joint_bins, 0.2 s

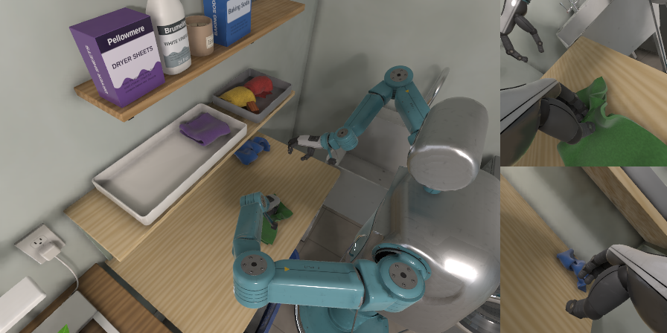R joints 124 48 -133 136 -157 63 -76, 494 -184 977, 31 0 -95, 94 14 31, 42, tips 15 18 124, 21 76 125, 4 76 125. L joints 97 37 -110 99 112 -39 -43, 457 77 880, 0 0 -100, 0 100 0, 7, tips 16 -38 123, 20 -60 125, 4 -61 125. Torso joints 288. Base. Camera 229 590 1787, 36 -56 -75, -82 -57 3

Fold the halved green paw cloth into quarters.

128 128 128 128 128 128 128 113 128 128 128 128 128 128 128 128 128 130 129 129 131 128 126 130 0 128 128 128 128 128 128 128 128 128 128 128 128 128
